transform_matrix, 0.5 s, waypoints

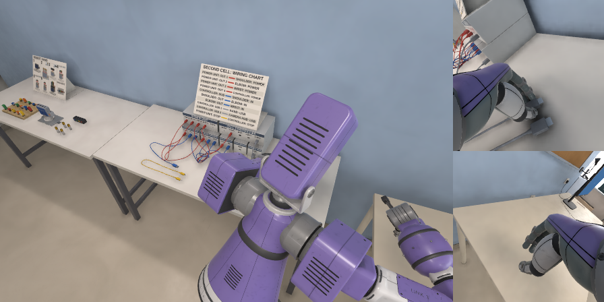R 467 -307 192, 7 6 -100, 78 -62 2, 25, tips 15 27 124, 24 67 125, 7 66 125, -10 41 66. L 614 226 16, 11 2 -99, -2 -100 -2, 15, tips 15 -31 125, 24 -60 126, 6 -61 125, -10 -40 66. Base. Camera -331 -218 1113, 48 54 -69, 72 -69 -3
right matrix: 0.618 0.783 0.073 0.467 0.781 -0.622 0.059 -0.307 0.092 0.020 -0.996 0.192; gripper: 0.025; thumb: 0.015 0.027 0.124; index: 0.024 0.067 0.125; middle: 0.007 0.066 0.125; ring: -0.010 0.041 0.066
left matrix: 0.993 -0.021 0.112 0.614 -0.023 -1.000 0.015 0.226 0.112 -0.018 -0.994 0.016; gripper: 0.015; thumb: 0.015 -0.031 0.125; index: 0.024 -0.060 0.126; middle: 0.006 -0.061 0.125; ring: -0.010 -0.040 0.066
base: 0.000 0.000 0.000

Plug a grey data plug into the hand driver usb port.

right gripper: 0.026; thumb: 0.015 0.026 0.124; index: 0.024 0.066 0.125
left matrix: 0.993 -0.021 0.112 0.613 -0.022 -1.000 0.015 0.226 0.112 -0.017 -0.994 0.016; gripper: 0.000; thumb: 0.017 -0.053 0.117; index: 0.022 -0.048 0.121; middle: 0.005 -0.050 0.121; ring: -0.010 -0.040 0.061
